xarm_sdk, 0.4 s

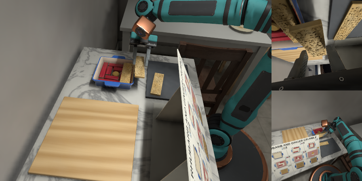R 513 -18 98, -2 68 -73, -99 -14 -10, 42. Base. Camera 466 681 606, 5 -72 -69, -99 -15 7
arm.set_servo_cartesian([512.5, -17.6, 97.7, -172.5, 42.6, -76.9])
arm.set_gripper_position(321)
base.move(0.0, 0.0, 0.0)

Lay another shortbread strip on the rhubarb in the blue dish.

arm.set_servo_cartesian([622.4, -16.9, 95.7, -166.9, 42.2, -76.6])
arm.set_gripper_position(276)
base.move(0.1, -0.1, 0.0)
